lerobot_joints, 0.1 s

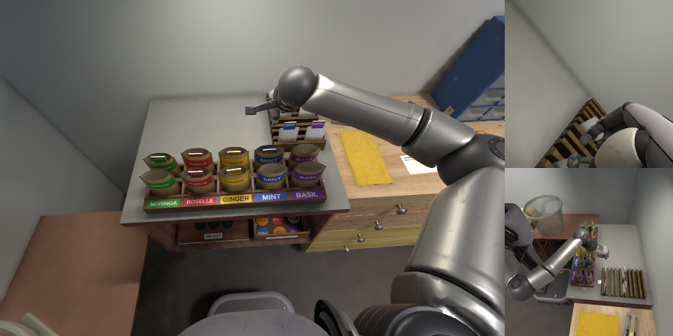R joints 92 47 91 105 -120 -72 63, 557 -94 153, 0 2 -100, 100 1 0, 8, tips 13 25 104, 13 54 105, 6 37 63, -8 34 56. Torso joints 796. Base. Head -4 57. Camera 121 -7 596, 54 -4 -84, -7 -100 0
{"j1.pos": 92.3, "j2.pos": 46.8, "j3.pos": 91.0, "j4.pos": 105.2, "j5.pos": -119.5, "j6.pos": -72.5, "j7.pos": 62.7, "grip.pos": 9, "thumb_x.pos": 12.6, "thumb_y.pos": 25.3, "thumb_z.pos": 104.1, "index_x.pos": 12.6, "index_y.pos": 53.9, "index_z.pos": 105.2, "middle_x.pos": 5.6, "middle_y.pos": 36.9, "middle_z.pos": 62.7, "ring_x.pos": -8.3, "ring_y.pos": 33.7, "ring_z.pos": 55.6, "t1.pos": 796.0, "forward.pos": 0.0, "left.pos": 0.0, "turn_left.pos": 0.0, "pan.pos": -4.0, "tilt.pos": 57.0}

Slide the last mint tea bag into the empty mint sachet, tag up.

{"j1.pos": 91.6, "j2.pos": 50.9, "j3.pos": 89.2, "j4.pos": 100.3, "j5.pos": -118.3, "j6.pos": -66.5, "j7.pos": 54.3, "grip.pos": 9, "thumb_x.pos": 12.5, "thumb_y.pos": 25.4, "thumb_z.pos": 104.1, "index_x.pos": 12.1, "index_y.pos": 53.7, "index_z.pos": 105.1, "middle_x.pos": 5.5, "middle_y.pos": 36.4, "middle_z.pos": 62.2, "ring_x.pos": -8.3, "ring_y.pos": 33.7, "ring_z.pos": 55.7, "t1.pos": 795.9, "forward.pos": 0.2, "left.pos": -0.2, "turn_left.pos": 0.0, "pan.pos": -4.0, "tilt.pos": 57.0}
